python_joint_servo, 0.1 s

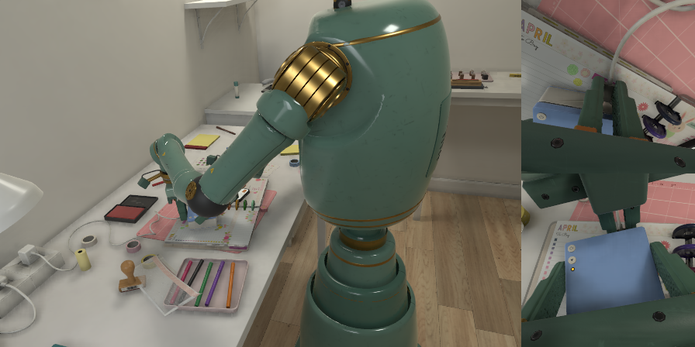R joints 46 9 -89 92 11 -68 -92, 445 107 789, 66 42 -62, 54 -84 0, 85. L joints 46 13 -47 76 78 -119 -68, 498 117 771, -4 -2 -100, 53 -85 -1, 11. Torso joints 328. Base. Camera -140 864 1382, 40 -79 -46, -91 -41 -7
right.servo_j([0.810, 0.162, -1.557, 1.614, 0.189, -1.194, -1.614])
right.gripper.move(0.085)
left.servo_j([0.795, 0.230, -0.823, 1.320, 1.356, -2.071, -1.188])
left.gripper.move(0.011)
torso.move(0.328)
base.move(0.000, 0.000, 0.000)

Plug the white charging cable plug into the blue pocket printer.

right.servo_j([0.807, 0.167, -1.560, 1.622, 0.173, -1.191, -1.610])
right.gripper.move(0.076)
left.servo_j([0.801, 0.226, -0.820, 1.302, 1.359, -2.064, -1.202])
left.gripper.move(0.000)
